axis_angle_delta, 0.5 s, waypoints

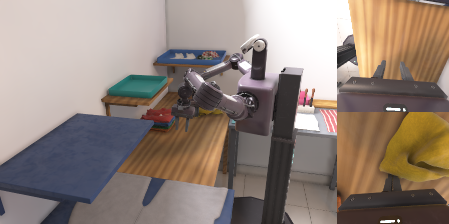R 512 -301 794, 0 0 -100, -77 -64 0, 2. L 361 267 972, 8 1 -100, 98 18 8, 40. Base. Camera -209 1468 1624, 44 -81 -39, -89 -46 -3

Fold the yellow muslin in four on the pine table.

right position: -0.2 0.5 0.7; rotation: -0.69 0.35 -0.64 0.5; gripper: 0.0
left position: 0.0 -0.1 0.0
base: 0.0 0.0 0.0
